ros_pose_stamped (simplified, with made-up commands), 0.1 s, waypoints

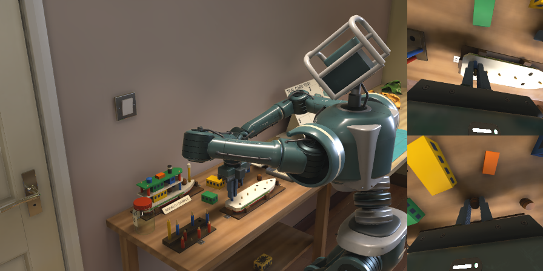R 465 15 17, 1 0 -100, -1 -100 0, 20. L 374 164 66, 0 0 -100, 0 -100 0, 9. Base. Camera -479 1213 817, 64 -68 -36, -73 -68 -2
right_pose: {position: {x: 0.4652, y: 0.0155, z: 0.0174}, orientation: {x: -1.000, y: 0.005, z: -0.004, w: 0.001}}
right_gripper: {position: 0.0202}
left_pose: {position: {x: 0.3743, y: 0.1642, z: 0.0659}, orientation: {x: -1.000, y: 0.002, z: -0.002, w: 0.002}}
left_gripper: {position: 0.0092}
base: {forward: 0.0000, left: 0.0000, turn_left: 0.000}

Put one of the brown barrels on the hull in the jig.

right_pose: {position: {x: 0.4648, y: 0.0153, z: 0.0224}, orientation: {x: -1.000, y: 0.000, z: 0.000, w: 0.000}}
right_gripper: {position: 0.0003}
left_pose: {position: {x: 0.3743, y: 0.1642, z: 0.0639}, orientation: {x: -1.000, y: 0.002, z: -0.004, w: 0.001}}
left_gripper: {position: 0.0202}
base: {forward: -0.0001, left: 0.0000, turn_left: 0.000}
